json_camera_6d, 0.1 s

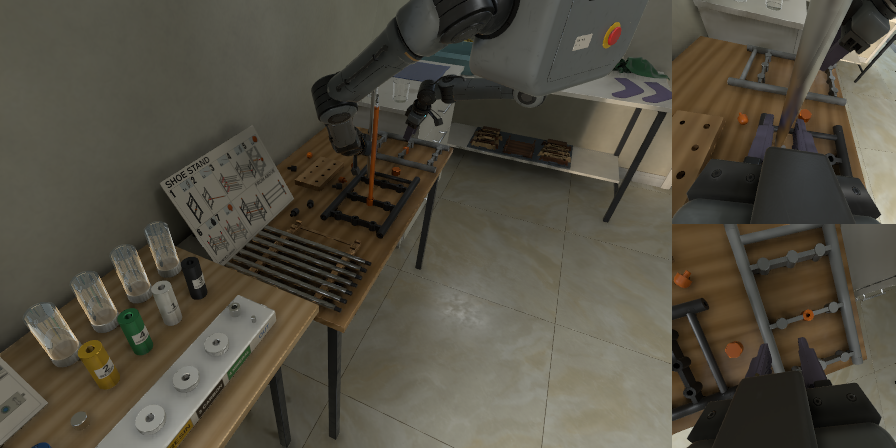R 299 -365 1632, -16 53 84, 56 -65 52, 40. L 126 -279 1502, 40 -8 91, 89 29 -36, 30. Base. Camera 862, 0 -78 -62
{"right": {"position": [0.299, -0.365, 1.632], "rotation": [-0.815, -0.547, 0.190, 0.557, -0.651, 0.516], "gripper": 0.040}, "left": {"position": [0.126, -0.279, 1.502], "rotation": [0.237, -0.953, -0.188, 0.887, 0.291, -0.358], "gripper": 0.030}, "base": [0.000, 0.000, 0.000]}

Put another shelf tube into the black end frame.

{"right": {"position": [0.299, -0.365, 1.632], "rotation": [-0.815, -0.547, 0.190, 0.557, -0.651, 0.516], "gripper": 0.040}, "left": {"position": [0.123, -0.276, 1.497], "rotation": [0.238, -0.953, -0.188, 0.887, 0.292, -0.358], "gripper": 0.030}, "base": [0.000, 0.000, 0.000]}
